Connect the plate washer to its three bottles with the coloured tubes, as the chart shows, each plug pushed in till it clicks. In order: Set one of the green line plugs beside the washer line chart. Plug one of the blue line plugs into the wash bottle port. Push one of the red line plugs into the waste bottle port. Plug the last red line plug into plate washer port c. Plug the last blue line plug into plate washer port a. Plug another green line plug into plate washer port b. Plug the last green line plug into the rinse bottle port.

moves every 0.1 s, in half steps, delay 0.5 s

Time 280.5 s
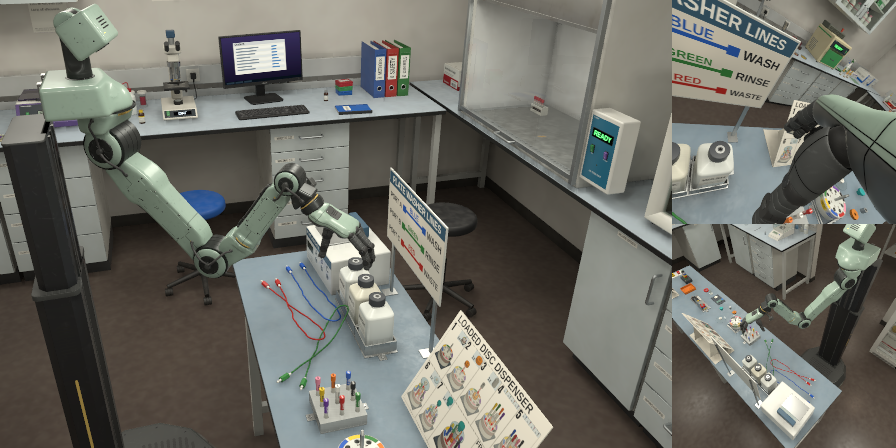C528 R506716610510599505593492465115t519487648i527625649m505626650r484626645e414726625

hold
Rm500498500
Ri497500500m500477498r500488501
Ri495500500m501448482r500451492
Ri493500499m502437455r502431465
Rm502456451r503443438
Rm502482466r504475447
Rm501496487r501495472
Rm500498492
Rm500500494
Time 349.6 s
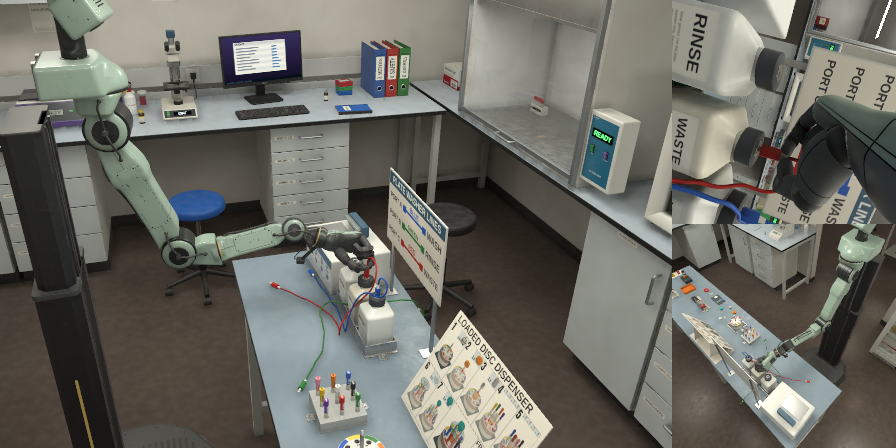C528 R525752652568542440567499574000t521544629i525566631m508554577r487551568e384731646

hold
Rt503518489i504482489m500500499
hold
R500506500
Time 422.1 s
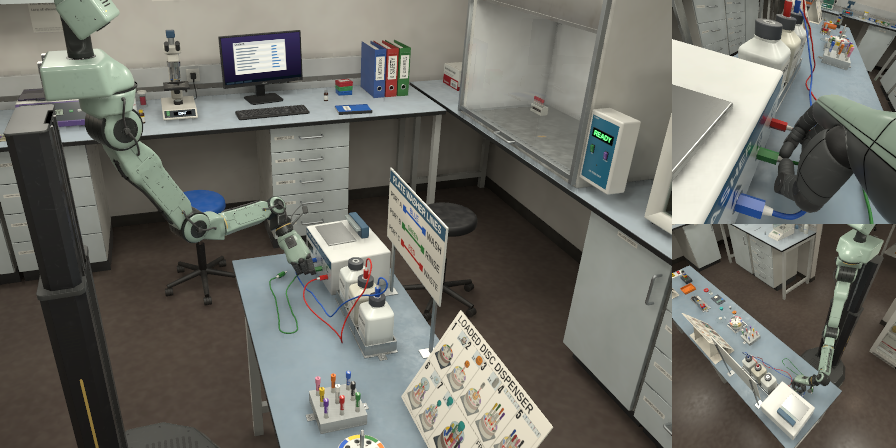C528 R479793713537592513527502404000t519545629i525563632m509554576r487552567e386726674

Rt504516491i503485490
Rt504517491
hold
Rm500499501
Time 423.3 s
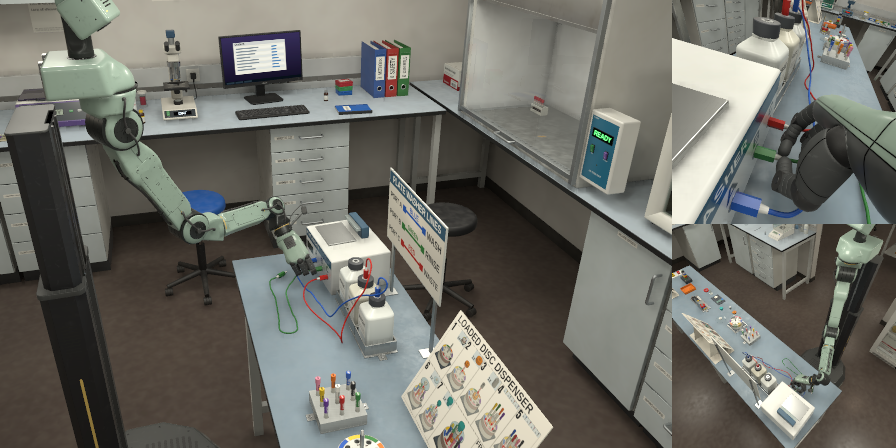C528 R477793712536592512527502404000t522545629i528565631m508553579r487550570e386726673

R420496492502470498500
R422520502502454496500
R421530506502448494500
R423524506503448492500
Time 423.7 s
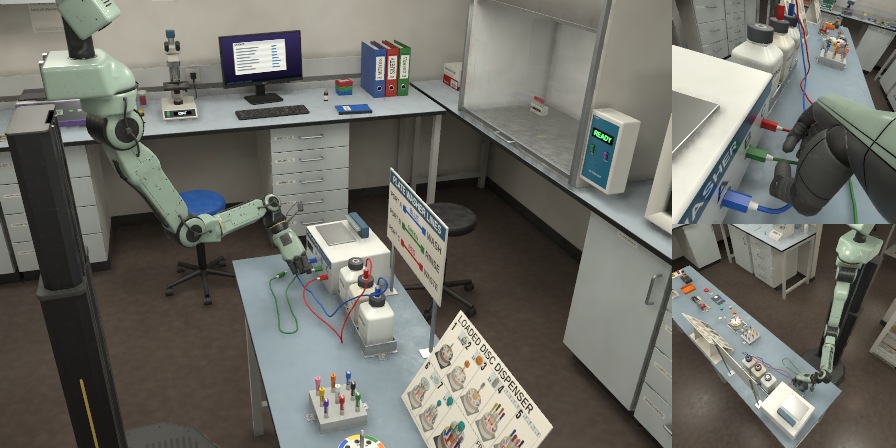C528 R473789712537592513528502404005t522539629i524574631m508552589r487548580e383728671

R431518505503452492500
R442518504502460494500
R469526508502474496500
R495532512
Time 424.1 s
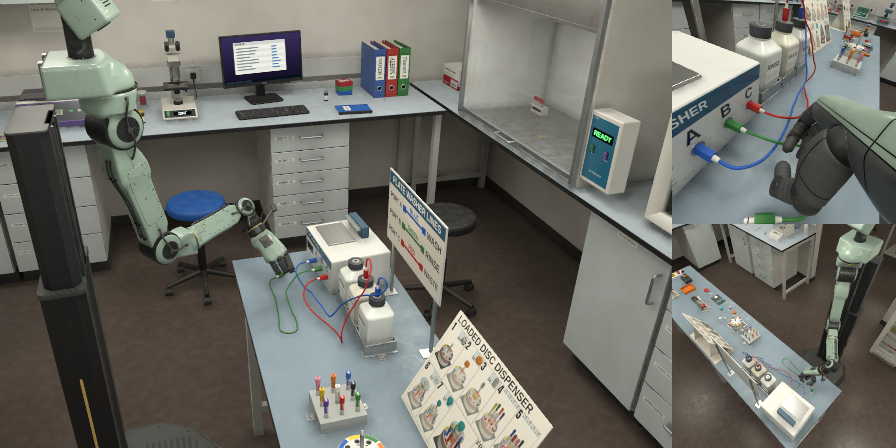C528 R458789711535591521548503412005t522539629i524574631m508552589r487548580e367735657

R505524508
hold
R500500500
hold
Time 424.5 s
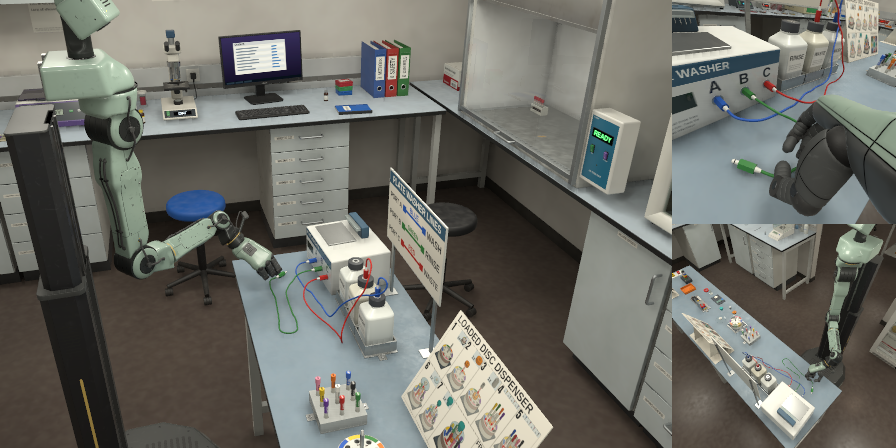C528 R442794713529589534576500436005t522539629i524574631m508552589r487548580e353737639

hold
hold
R507510509500502500500
R515518517500504500500
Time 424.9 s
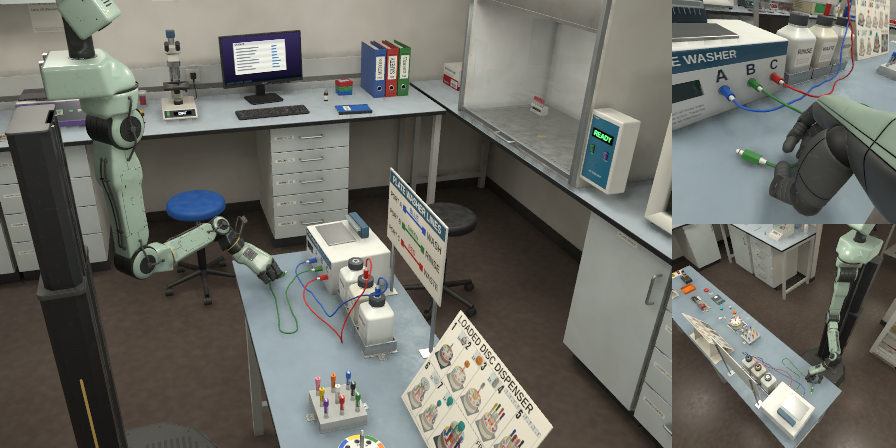C528 R442798715529589535578500437005t522539629i524574631m508552589r487548580e353737639

R517522519
R515524519500502502500
R511524515
R509518511500502500500
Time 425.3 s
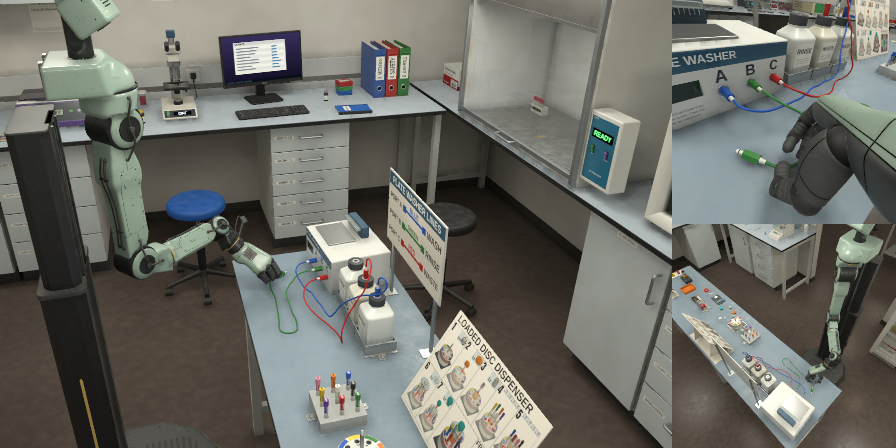C528 R442798715529589535578500437005t522539629i524574631m508552589r487548580e353737639

R506514506
R504510504
R502506502
hold
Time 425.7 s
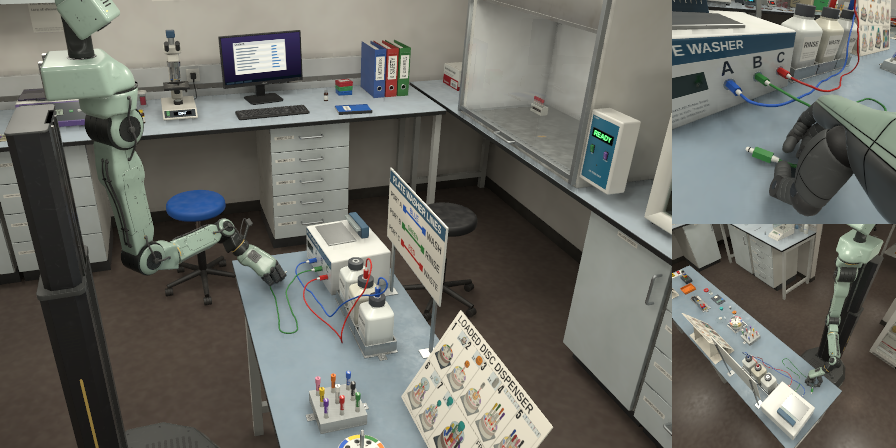C528 R446803719529589535576501436005t522539629i524574631m508552589r487548580e357737645

Ri500499500
hold
Rt500502501i500498500
Rt500504501i500495500
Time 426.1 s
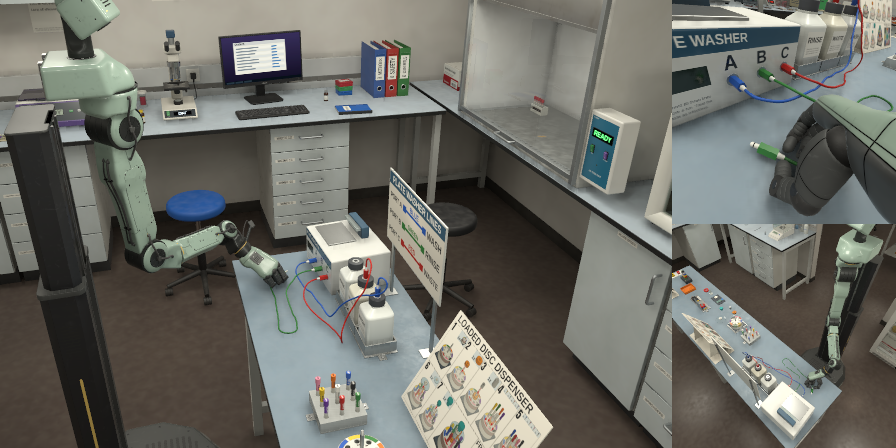C528 R447806720529589535576500435005t522539628i524574631m508552589r487548580e359737647

R502504502t500504500
Rt500503500i501495500
R502504502t500503500i501495500
Ri500495500
R500500500t499503501i500498500
R500480500t500502499i501497498
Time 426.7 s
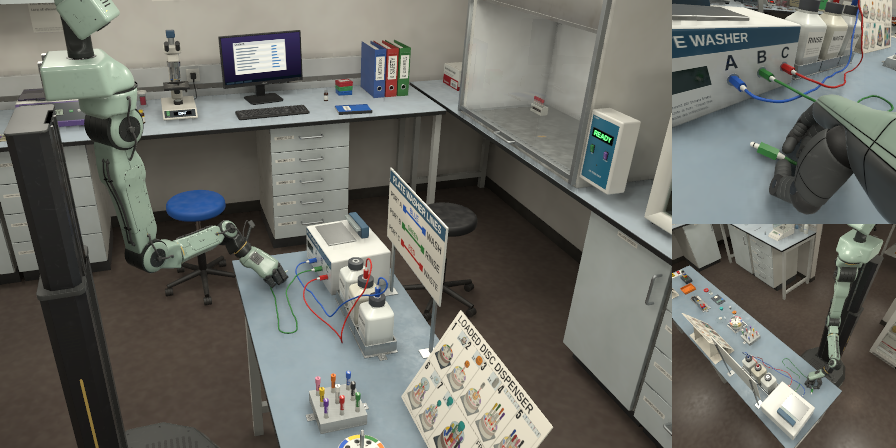C528 R447806720529589535576500435002t523541629i524572631m508552589r487548580e359737648

R502454500498498500500t500503498i501495497m500500498r500500498
R513428493490494499500m500500497r500500497
R527414486482490497500t500504498m500500496r500500496
R546416477470482494500i501495498m500500496r500500497
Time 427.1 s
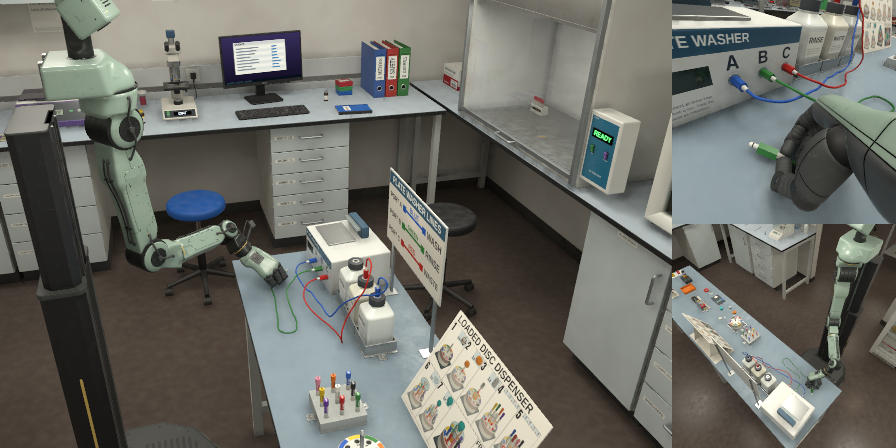C528 R447806721529589535576500435000t523545628i525566631m508552589r487548580e359737648

R560426470458476493500t501505498m500500496r500501497
R567432467452472494500t501506497i501494497
R567434467452472492500t501507497m500500498r500501498
R565438465452472492500i501493496
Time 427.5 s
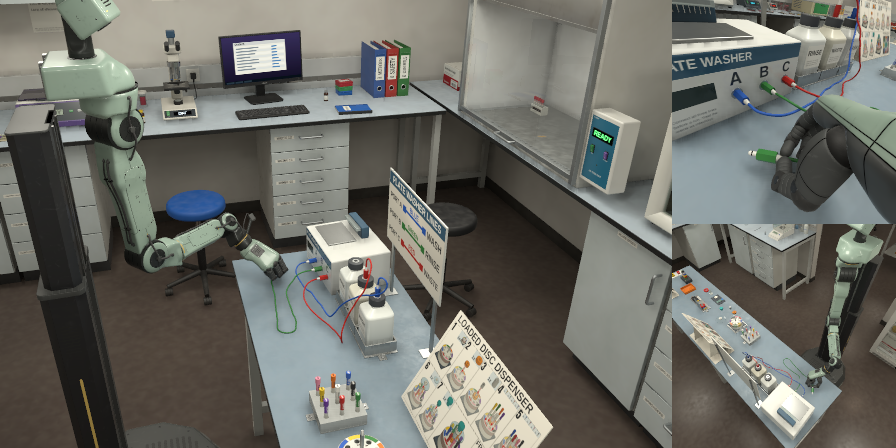C528 R448797720529590532577498437000t522545629i525565630m508552588r487549578e358737647

R565440465452472492500t501508496r500500499
R565442465453472490500t501509496i502492496m500500499r500500499
R567444465453472490500t501509495i502491495
R567450465451472490500
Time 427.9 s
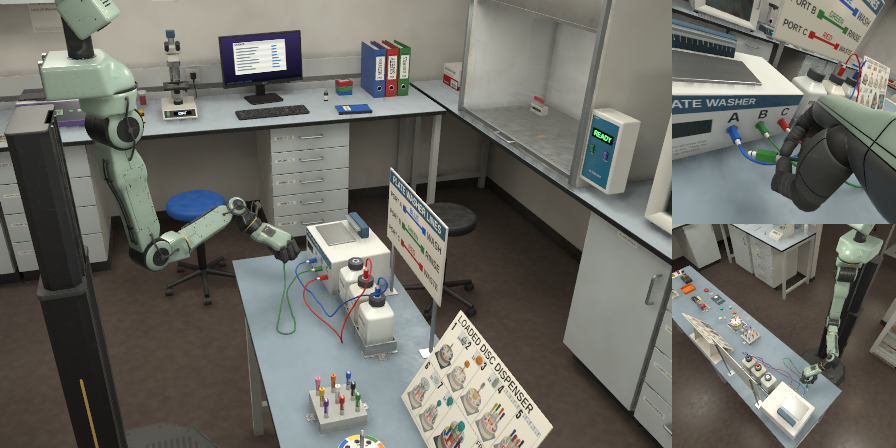C528 R458782714528595514585482451000t523545629i525565631m508553583r487549574e362736650

R565452465451470490500t501511495i501490494m500500498r500501499
R565454463450470492500
R565456461450470492500t501512494i502489493m500501498r500501498
R565460461451470490500i503488492
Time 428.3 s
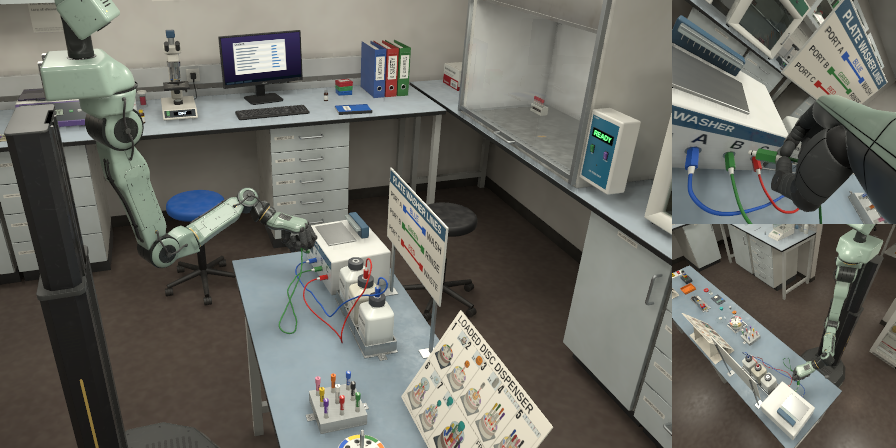C528 R475766704534593483592464484000t523545629i525565631m508553582r487550573e367735653

R567462461451470490500t502513493i503487492
R565466459450470492500
R563470461452470492500t502514492i503486491m500500499r500500499
R559474462457472491500
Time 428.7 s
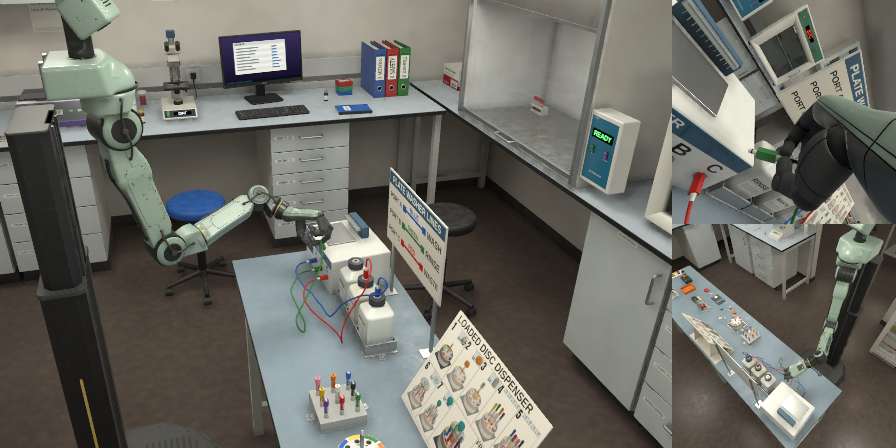C528 R488756696543582462590459515000t522545629i525565631m508553580r487550572e372734655

R553482466462476493500t502515492i503485491m500500498r500500498
R534506476474484496500
R517526489486490497500
R504522498t502513493i502487492m500500499r500501499
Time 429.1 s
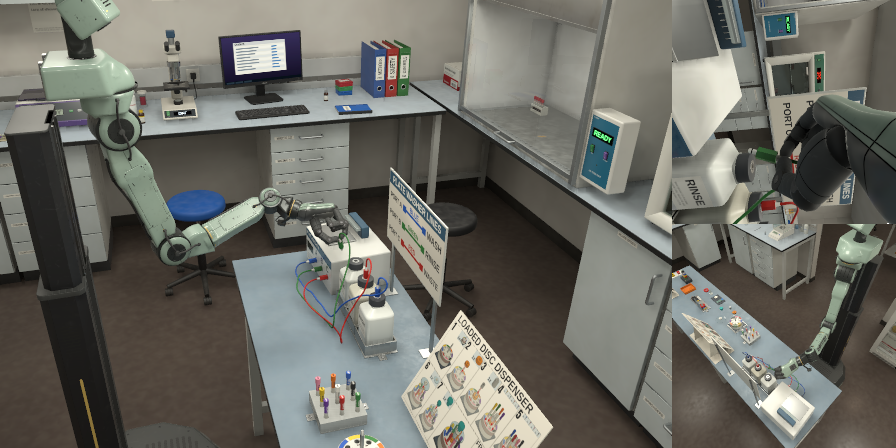C528 R505745685559558444580470553000t522546629i525565631m508554579r487551570e376734654

R500508500
Ri502487492
Rt502513493
hold
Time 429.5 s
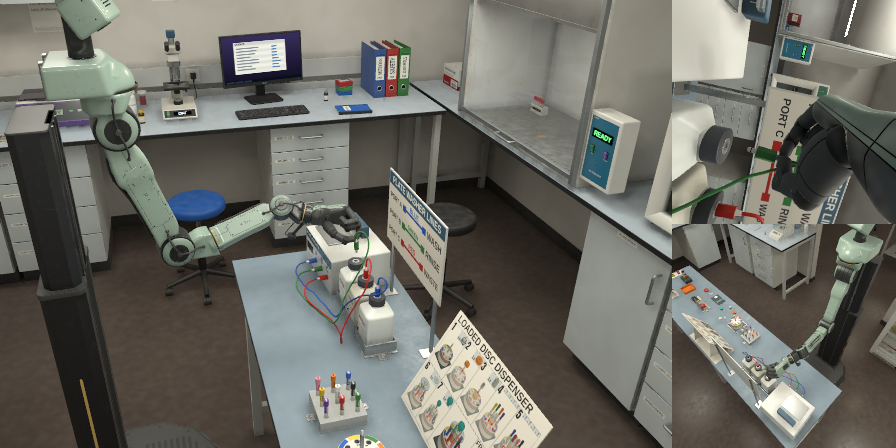C528 R517741678571539441568484572000t522549628i526562630m508554577r487551568e380733652

hold
Rt502512493i502489492m500501499
Rt501507496i501493495m500501497r499501498
Rt501502498i501498498r499501497
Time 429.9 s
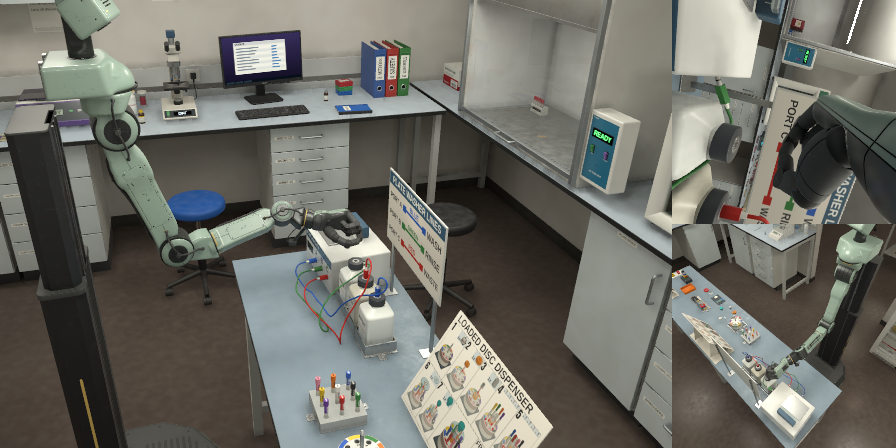C528 R518744677572537442566486573000t522549627i526561630m508554576r487552567e379733651

Rt501499500i501501500r500501499
Rt500499500m500499503r500499502
Rt500499500m500499506r500498505
Rm500499506r500498505
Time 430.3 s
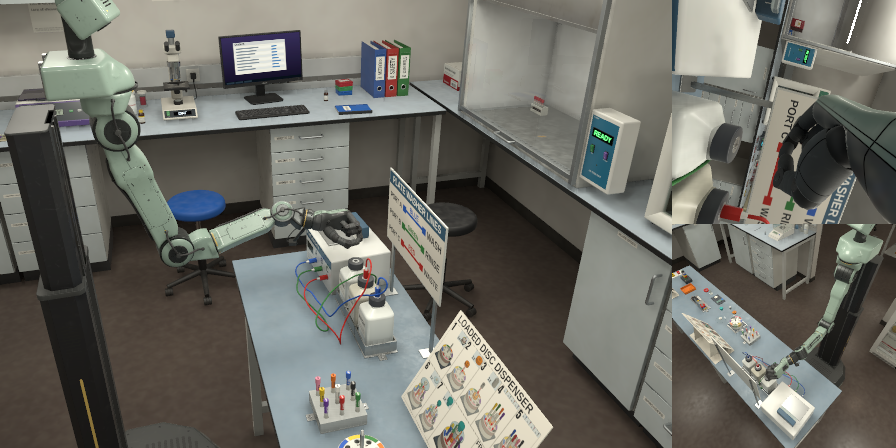C528 R518744677572537442566485573000t522549627i526561630m508554576r487552567e379733651

Rt501501499i500499499m500499505r500499504
Rt501507497i501494496r500499503
Rt502512494i502489493m500500501r501500500
Rt502510495i501491494m500500496r500501497
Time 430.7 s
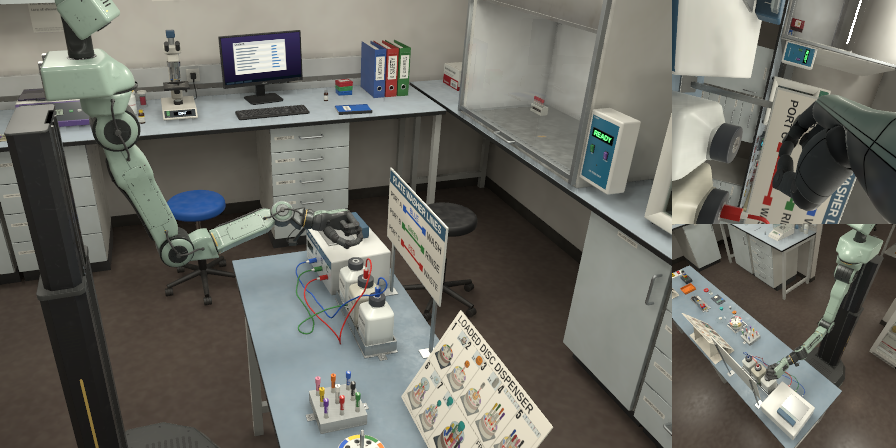C528 R518744677572537442566485573000t522548627i526563630m508555573r486553566e379733651

Rt501504498i502496498r500501497
Rt501499500i501500500r500501497
Rt500497501i498502501m500501498r500501498
Rm500501501r500500501
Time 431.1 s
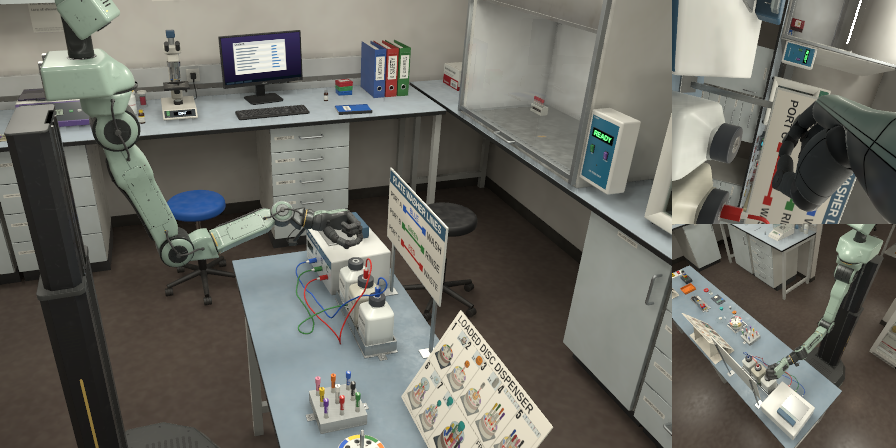C528 R518744677572537442566485573000t522548627i527562630m508553581r486550572e379733651

Ri500501500m500500503r500499503
R492504497510506499500t500498500i500502500m500499504r500498503
R482512493526518496500t500493501i499509501m500499506r500498505
R475520488536526495500t500487502i497516501m500499509r500499507
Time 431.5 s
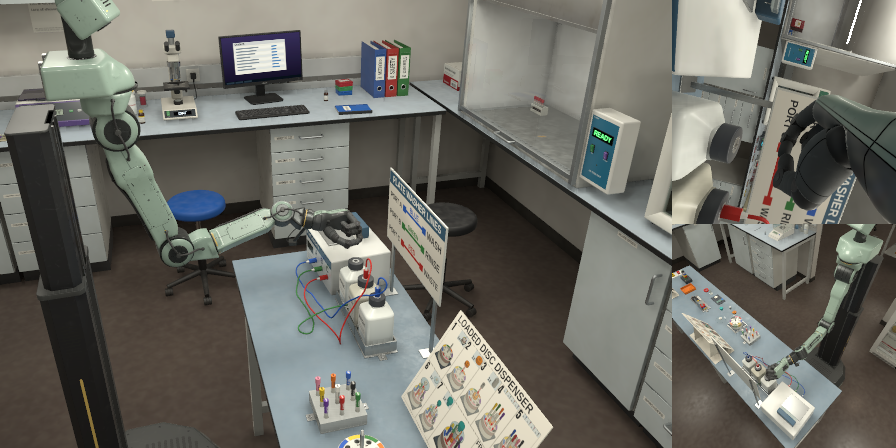C528 R518744677572537442566485573000t522548627i527562630m508553577r486551569e379733651

R471522486540528495500t500487502i497515500m500501508r500499507
R471524484542530495500m500501505r500499505
R469526484545534493500t500497500i499503500
R465530481549536494500t500500499r500500501
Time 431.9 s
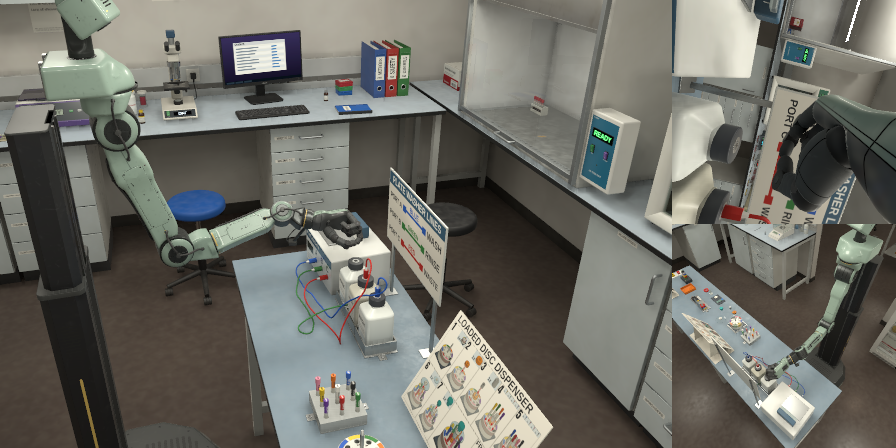C528 R517745677571539442568483572000t522546627i526564630m508553580r486550571e379733651

R463532481551536494500i500499500
R463532481553536494500
R463534479553538494500t500501500
R464538477553538494500i500499500
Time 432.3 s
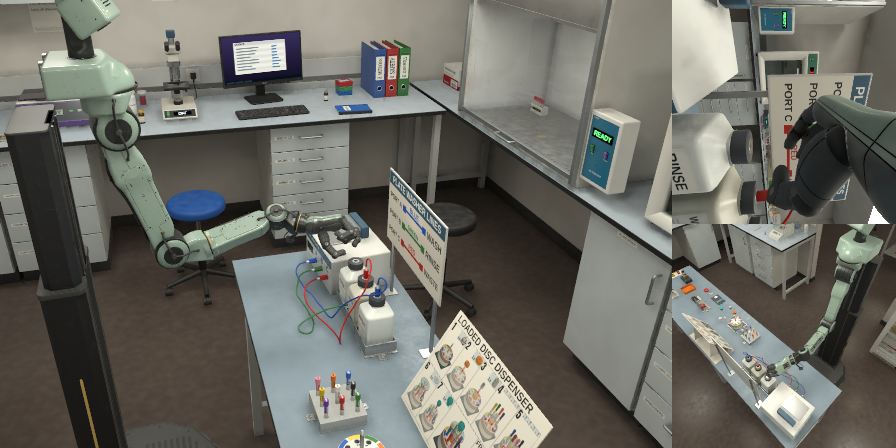C528 R510750674561554442579462548016t522532629i523581631m508553589r486548579e375734651

R464540477553538494500
R464540477551538494500
R464542475551538494500
R464544475553536494500
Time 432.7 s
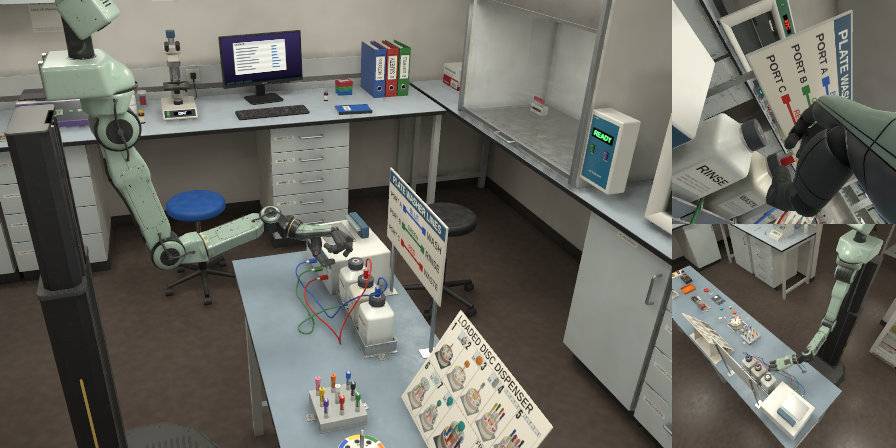C528 R502758670550572452584446507016t522532628i523581631m508553589r486548580e372735650

R462546473553536494500
R462548471551536494500
R462550471551536494500
R464550473551536494500
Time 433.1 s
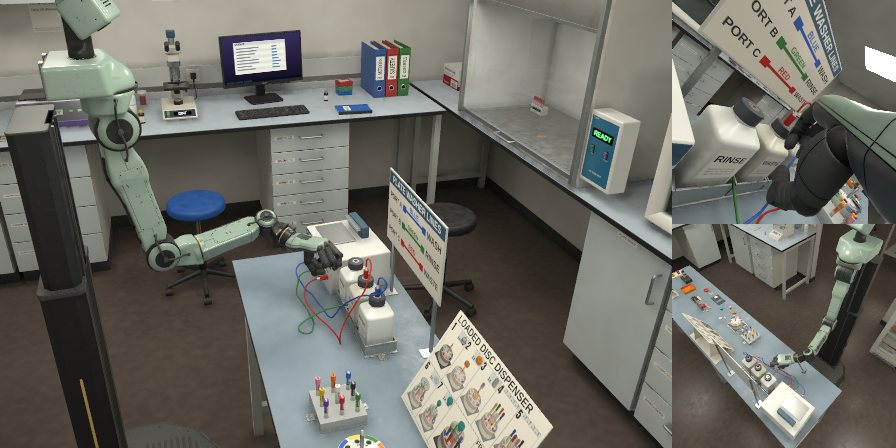C528 R494767666544585471576448462015t522532629i523580631m508553589r486548580e368736648

R464550473546534495500
R472548476540528497500
R489546487526518498500
R506538498512508499500
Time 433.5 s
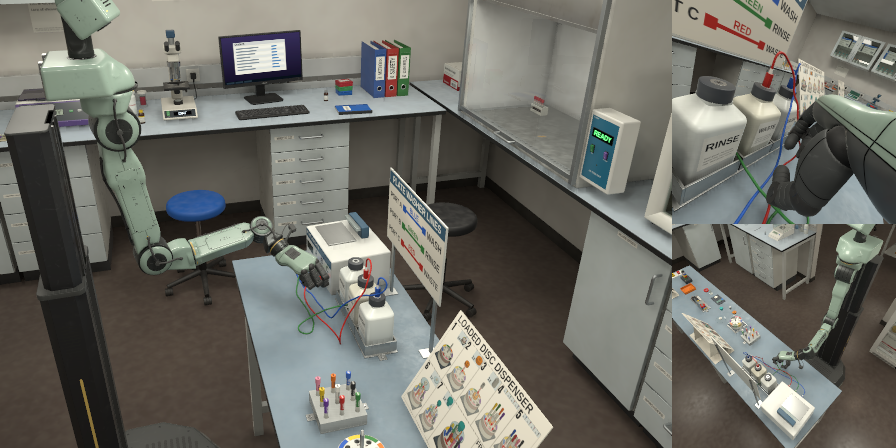C528 R486776662543590491560464429015t522532629i523580631m508553589r486548580e363737645

R510522503
hold
hold
hold
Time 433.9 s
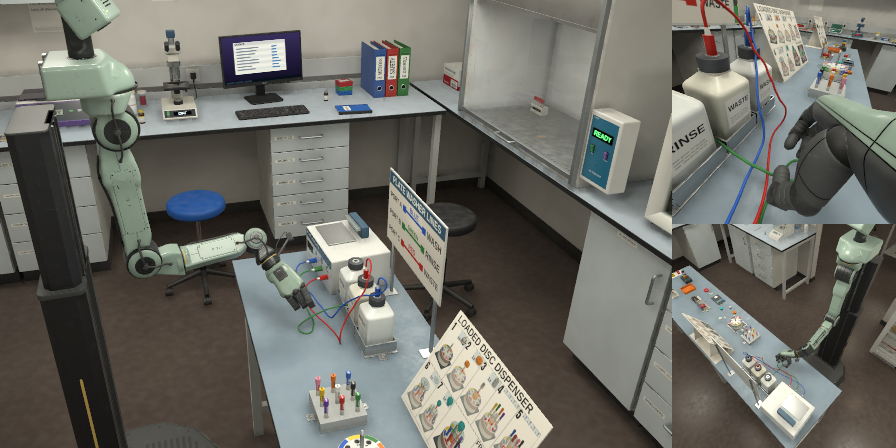C528 R478787657548587512538492408015t522532629i523580631m508553589r486548580e357737641

hold
R496508496498496502500t500501500i500498500
R493520491498492506500t500504500i500495500
R489526489497488508500t500504500
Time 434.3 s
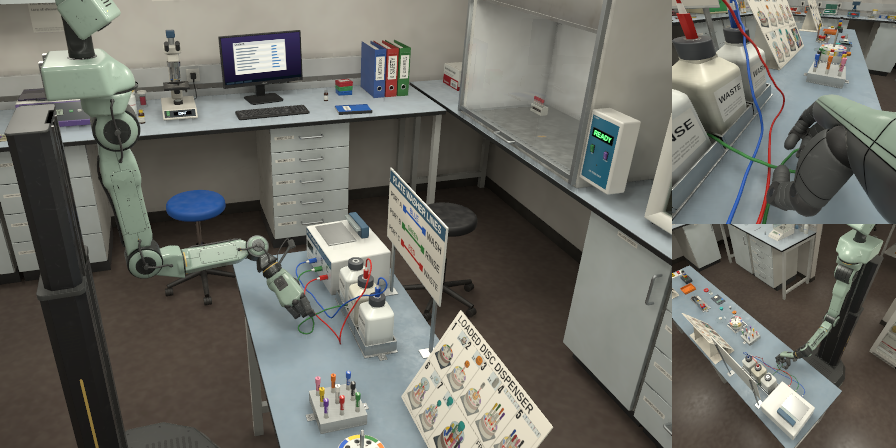C528 R479794657550585517532500405015t522532629i523580631m508553589r486548580e358737642

R487526489495488508500t500504500i500497500
R491524491498490506500t501502499i501497499m500500499r500500499
R498520496500494502500t500498500i500499500m500499500r501500500
R504516500t500501500r500500501
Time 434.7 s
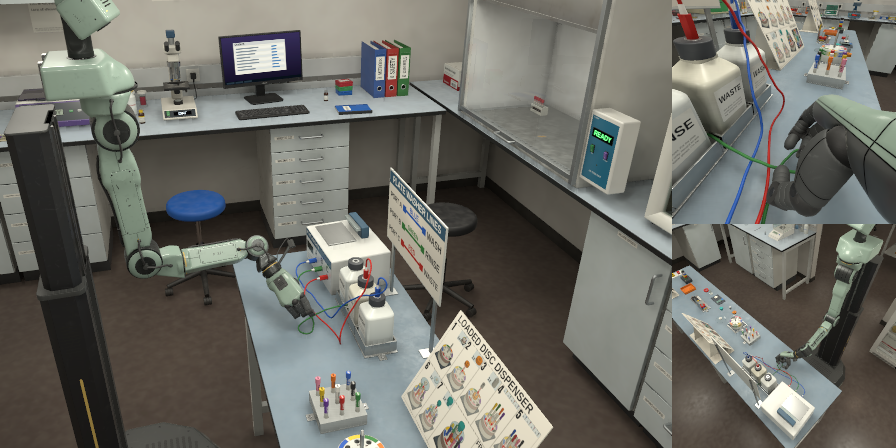C528 R479794656549585517533500406015t522533629i523580631m508553589r486548580e358737642

R506516502t500502499i500497499m500500499r500500499
R508516505t500501500i500501500m499500500r499500500
R506514504498500502500m500500501
R504508502m500500501r500500501
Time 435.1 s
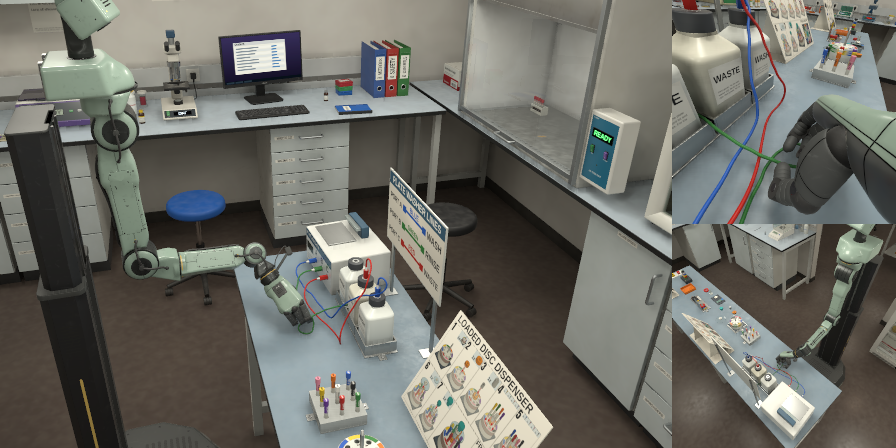C528 R476800654543588520541500409007t522537628i524575631m508553589r486548579e356737641

R502502500500500500500
hold
hold
hold
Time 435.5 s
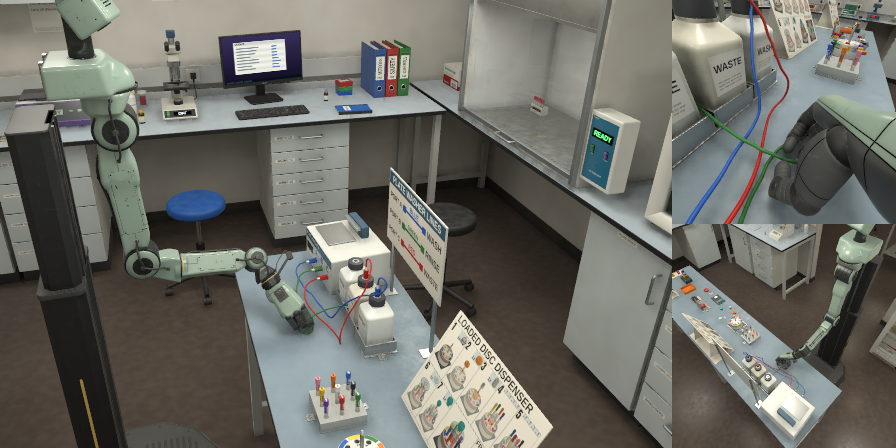C528 R477803654543588520542500409006t522538628i524573630m508552589r487548579e357737641

hold
hold
hold
R502502500t500501500i500499500
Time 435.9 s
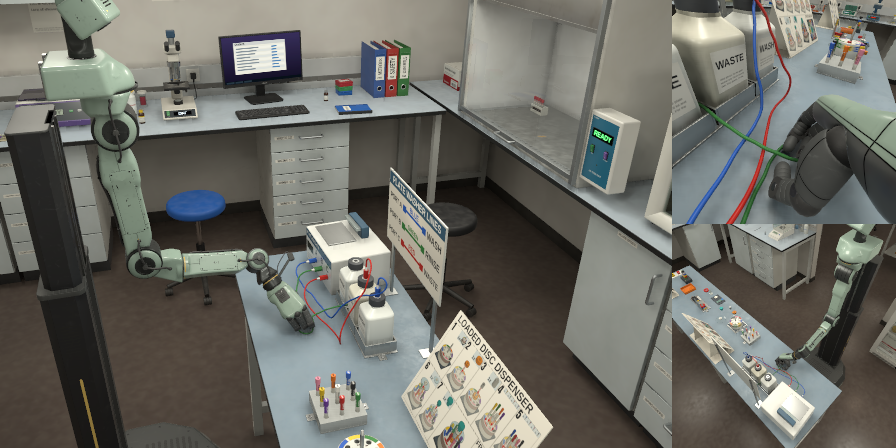C528 R478805655542588520542500409007t522537629i524575631m508552590r486548580e358737641

R502504498t500505500i500496500
Ri500495500
Ri501495500
Rt500502500i501495500
Rt500502500i501495500
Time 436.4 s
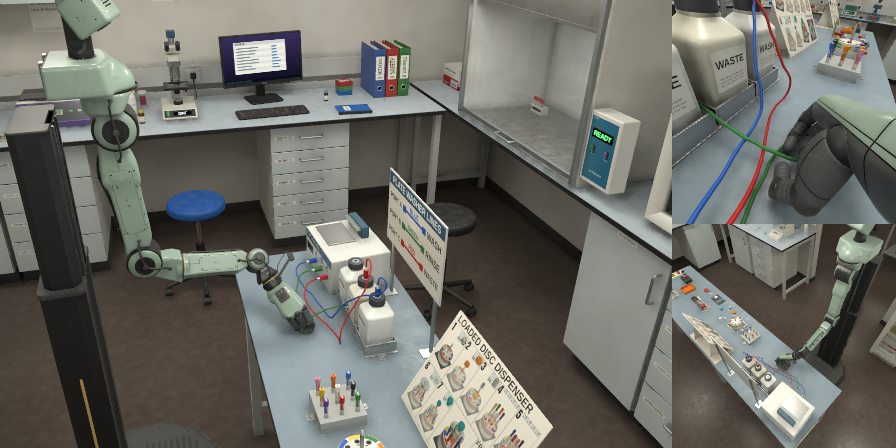C528 R478804655543588520542500409007t522537629i524575631m508552590r487548580e358737641

Rt500503500i500495500
Rt500504500i500495500
Rt500504500i501495499
Rt500505500i501495499
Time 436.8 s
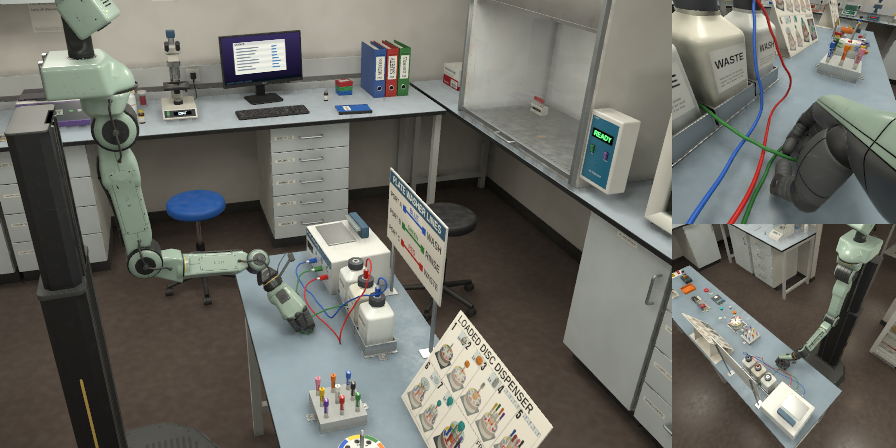C528 R478805655543588520542500409000t522542629i524571631m508552590r487548580e358737642

Rt500502498i500497498
Rt501507496i501493496m500500497r500500497
Rt501511494i502489494m500499496r500500496
Rt501512494i502488494m500500496
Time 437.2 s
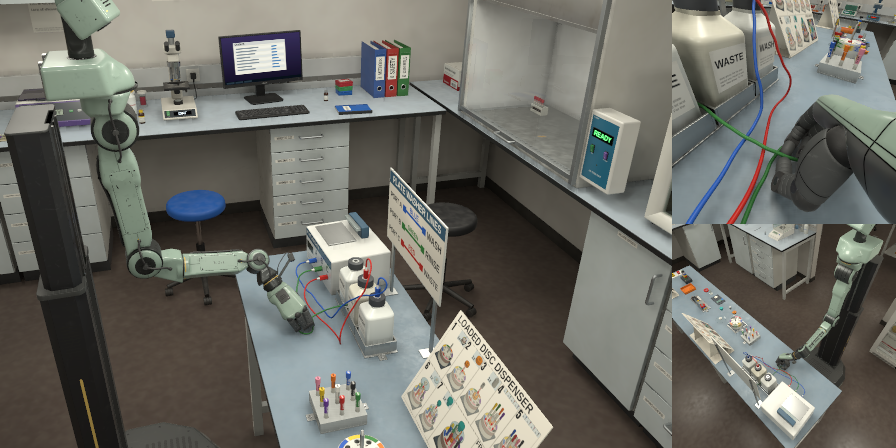C528 R478805655543588520542500409000t522544629i525565631m508552590r487548580e358737642

Rm500500496r500500496
R500494502m500500496
R502476502m500500496r500500497
R502456502m500500496r500501497
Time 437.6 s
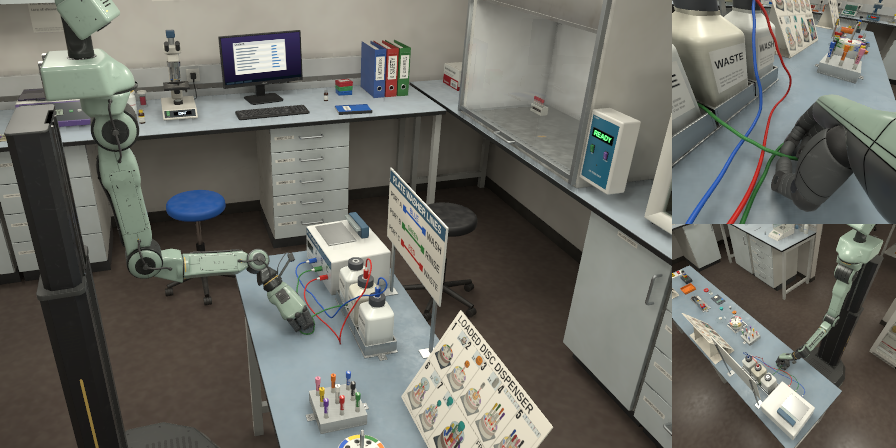C528 R478805655543588520542500409000t522545629i525564631m508552589r487548579e358737642

R504436504m500500496r500501497
R506426506m500500496r500501497
R512424507m500501497r500501497
R520426507
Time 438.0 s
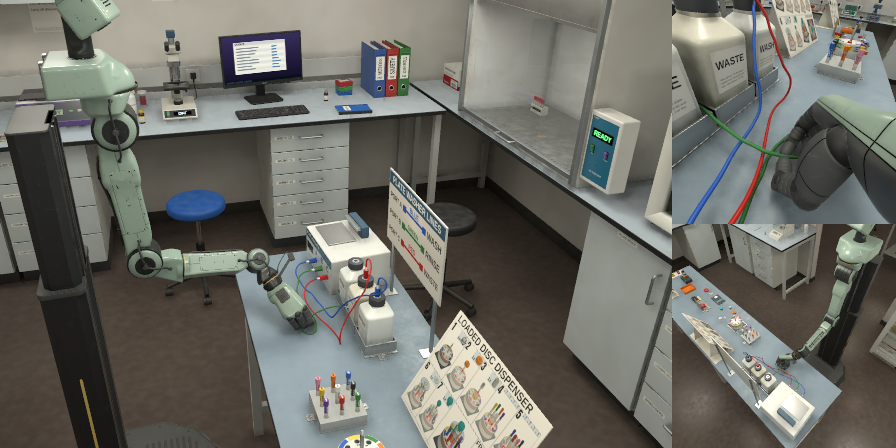C528 R478805655543588520542500409000t523545629i525563631m508552583r487548574e358737642

R527428510m500502499r500501498
R529428510m500501499r500502499
R529428512
R529428512
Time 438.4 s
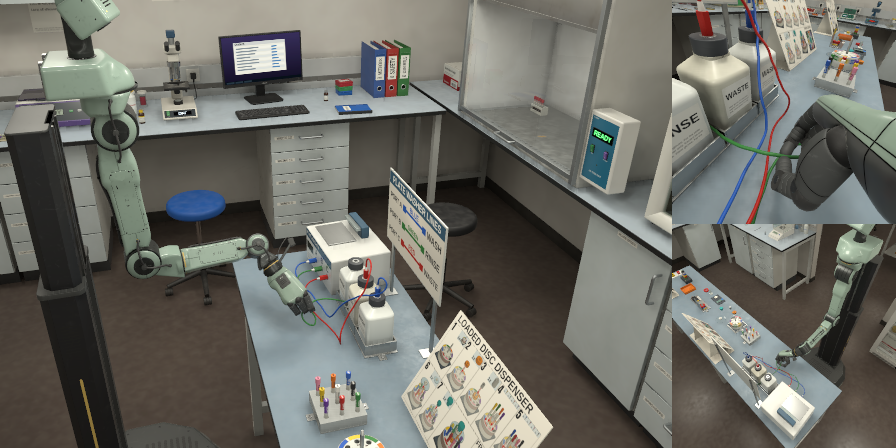C528 R479790656543588519542500409000t523545629i525563631m508552577r486550570e357737641

R531428512
R533430512
R535432513
R535432513
